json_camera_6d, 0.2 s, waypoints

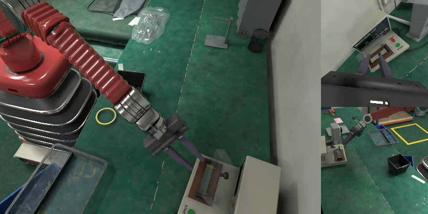R 107 170 712, 66 64 39, -74 65 17, 34. Camera 827, 0 -59 -81
{"arm": {"position": [0.107, 0.170, 0.712], "rotation": [0.148, 0.404, -0.903, -0.736, 0.654, 0.172], "gripper": 0.034}}

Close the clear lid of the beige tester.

{"arm": {"position": [0.118, 0.167, 0.701], "rotation": [0.306, 0.208, -0.929, -0.660, 0.749, -0.050], "gripper": 0.034}}
